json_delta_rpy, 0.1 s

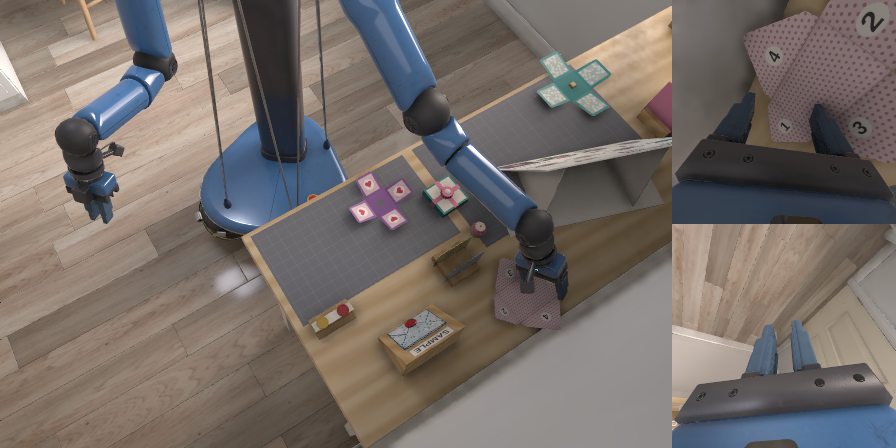R 491 -275 82, 34 -5 -94, 14 99 0, 21. L 502 760 33, 24 44 -87, -41 -76 -50, 70. Base. Camera 907 300 1181, -39 -3 -92, -13 99 2

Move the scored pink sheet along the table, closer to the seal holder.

{}
